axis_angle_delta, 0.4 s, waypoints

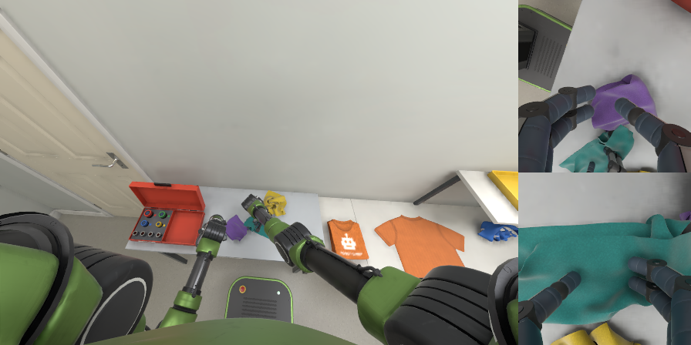R 451 8 20, -1 0 -100, 30 95 -1, 50, tips 0 -34 145, 12 33 147, -12 33 147. L 358 218 122, 0 -1 -100, 93 36 -1, 20, tips 0 19 145, 12 -18 146, -12 -18 147. Base. Camera 106 7 1011, 59 5 -81, 8 -100 0

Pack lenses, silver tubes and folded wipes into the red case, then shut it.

right position: -0.1 0.0 -0.1; rotation: -0.53 0.82 0.21 0.1; gripper: 5.0; thumb: 0.0 0.0 0.0; index: 0.0 0.0 0.0; middle: 0.0 0.0 0.0
left position: 0.0 0.0 0.0; gripper: 2.0; thumb: 0.0 0.0 0.0; index: 0.0 0.0 0.0; middle: 0.0 0.0 0.0
base: 0.0 0.0 0.0
